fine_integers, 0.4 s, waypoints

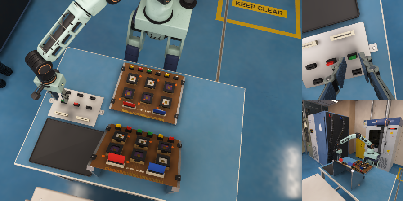R 568 -322 912, 1 0 -100, 0 -100 0, 33. Base. Camera 925 97 1918, -40 -2 -91, -22 97 7
56845,-32205,91248,31384,14,160,3303,0,0,0

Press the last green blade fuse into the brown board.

56852,-32153,88989,31391,14,150,3300,12,-25,0
